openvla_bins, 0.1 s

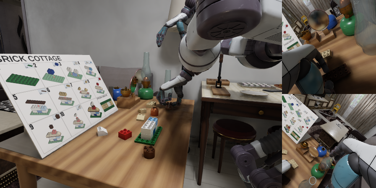R 177 -288 937, -1 97 23, -100 -3 8, 119, tips 21 -14 152, 30 130 154, 6 130 155. L 145 63 856, -2 97 23, 98 6 -17, 13, tips 24 -34 133, 26 -80 135, 8 -55 81. Camera 1024, 1 -97 -23

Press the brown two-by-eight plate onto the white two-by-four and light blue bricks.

128 128 128 128 128 128 255 128 128 128 128 128 128 128 128 128 127 121 125 128 128 128 0 128 128 128 128 128 128 128 128 128
